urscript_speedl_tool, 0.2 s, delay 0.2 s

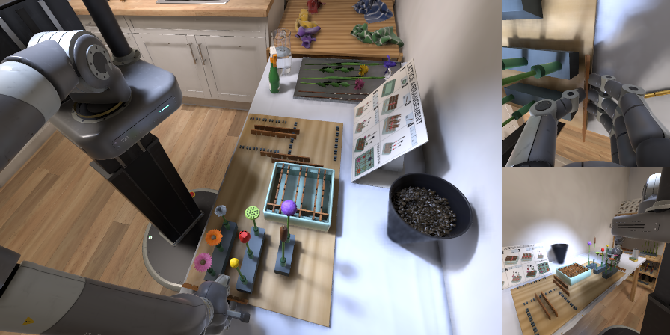R -157 781 119, 8 95 30, -24 31 -92, 0, tips 0 -13 175, 30 11 178, 0 11 178, -30 11 178. Base. Camera 835, -8 80 59, 100 10 0

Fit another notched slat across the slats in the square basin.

speedl(in_tool([0.002, -0.014, -0.061, 0.00, 0.00, 0.00]), a=5)
rq_move(255)
set_thumb([0.000, 0.000, 0.000])
set_index([0.000, 0.000, 0.000])
set_middle([0.000, 0.000, 0.000])
set_ring([0.000, 0.000, 0.000])
set_base([0.000, 0.000, 0.00])
